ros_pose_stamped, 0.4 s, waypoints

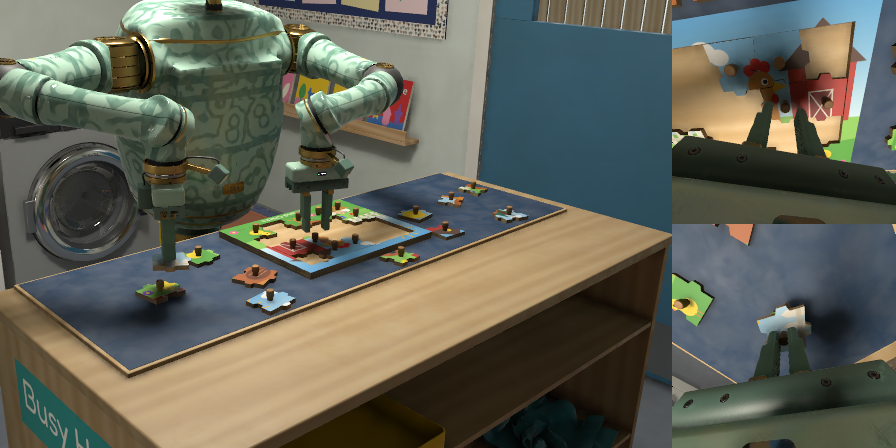R 486 -380 85, 0 -1 -100, 88 -48 0, 11. L 491 -58 58, 0 0 -100, -36 -93 0, 28. Base. Camera 1514 -1017 560, -67 66 -34, 70 72 3
right_pose: {position: {x: 0.4864, y: -0.3803, z: 0.0845}, orientation: {x: 0.860, y: 0.510, z: -0.005, w: 0.004}}
right_gripper: {position: 0.0114}
left_pose: {position: {x: 0.4914, y: -0.0578, z: 0.0581}, orientation: {x: 0.983, y: -0.182, z: 0.001, w: 0.001}}
left_gripper: {position: 0.0284}
base: {forward: 0.0000, left: 0.0000, turn_left: 0.000}

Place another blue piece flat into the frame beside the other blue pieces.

right_pose: {position: {x: 0.4896, y: -0.2522, z: 0.0841}, orientation: {x: 0.981, y: 0.194, z: -0.004, w: 0.003}}
right_gripper: {position: 0.0000}
left_pose: {position: {x: 0.4913, y: 0.0076, z: 0.0831}, orientation: {x: 0.970, y: -0.245, z: 0.002, w: 0.001}}
base: {forward: 0.0000, left: -0.0001, turn_left: 0.000}
